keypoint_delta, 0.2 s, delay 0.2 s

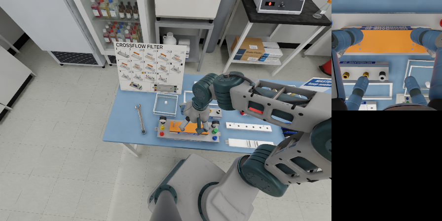R 127 585 250, -1 100 0, -65 -1 76, 99, tips 0 -59 158, 60 0 158, 0 59 157, -59 0 157. Base. Head 43 62. Camera 745, 0 89 47, 100 0 0

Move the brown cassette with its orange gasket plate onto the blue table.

R500506500504499497498499504t500500500i500500500m500500500
